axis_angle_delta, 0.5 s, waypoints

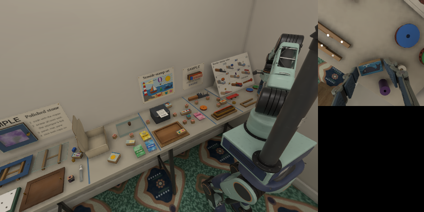R 378 -543 840, 0 0 -100, 79 -62 0, 66. Base. Camera -219 574 1519, 76 -29 -58, -42 -90 -11

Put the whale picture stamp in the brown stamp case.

position: 0.0 0.0 0.0; rotation: 0.99 -0.10 -0.11 0.4; gripper: 4.8
base: 0.0 0.0 0.0
